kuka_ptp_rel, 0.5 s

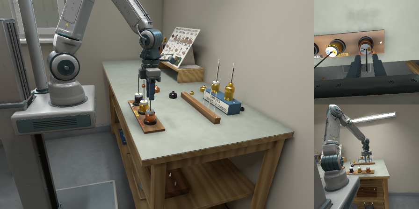R joints -18 19 -50 127 21 43 -50, 399 -162 136, 0 0 -100, 6 -100 0, 26. Torso joints 551. Base. Camera 215 -931 432, 25 89 -39, 97 -26 2

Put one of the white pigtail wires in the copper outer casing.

PTP_REL {A1 1.31, A2 4.16, A3 2.34, A4 -10.03, A5 1.39, A6 7.03, A7 2.60}
